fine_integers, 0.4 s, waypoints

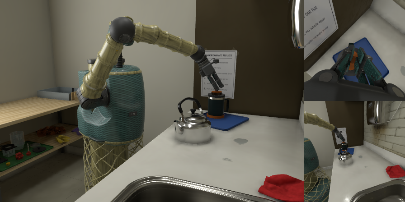R 544 373 188, 34 44 -83, 79 -61 0, 13. Camera 1461 -789 407, -79 58 -21, 60 80 0
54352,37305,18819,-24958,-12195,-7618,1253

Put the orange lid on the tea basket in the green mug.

54417,37264,18720,-25056,-12131,-7672,4372
